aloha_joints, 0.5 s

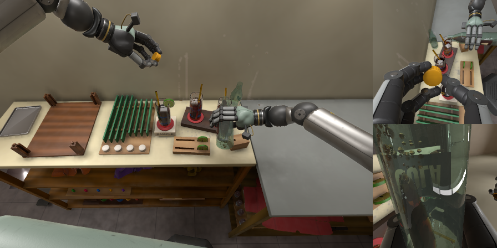R joints 56 42 -74 81 -36 40 42, 570 -30 187, -2 96 -27, 3 27 96, 0, tips 0 -7 141, 23 -1 142, 0 5 145, -23 -1 141. L joints 88 56 -72 91 -62 21 138, 654 196 381, 32 -67 -67, -95 -20 -25, 25, tips 0 18 144, 23 -15 146, 0 -25 146, -23 6 140. Torso joints 863. Base. Head 8 52. Camera 131 11 722, 61 9 -79, 14 -99 0
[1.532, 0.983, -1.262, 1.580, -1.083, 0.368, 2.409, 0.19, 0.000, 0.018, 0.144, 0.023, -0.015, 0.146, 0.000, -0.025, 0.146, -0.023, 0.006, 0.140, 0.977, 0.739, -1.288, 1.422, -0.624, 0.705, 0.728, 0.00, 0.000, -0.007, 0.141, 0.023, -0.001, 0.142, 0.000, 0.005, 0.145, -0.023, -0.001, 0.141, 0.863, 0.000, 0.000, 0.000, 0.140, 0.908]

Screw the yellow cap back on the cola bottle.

[1.533, 0.983, -1.261, 1.581, -1.084, 0.368, 2.410, 0.08, 0.000, -0.004, 0.134, 0.023, 0.001, 0.139, 0.000, -0.005, 0.140, -0.023, 0.006, 0.140, 0.941, 0.771, -1.355, 1.464, -0.446, 0.648, 0.467, 0.00, 0.000, 0.016, 0.127, 0.023, -0.009, 0.139, 0.000, -0.009, 0.138, -0.023, -0.008, 0.138, 0.863, 0.000, 0.000, 0.000, 0.143, 0.907]
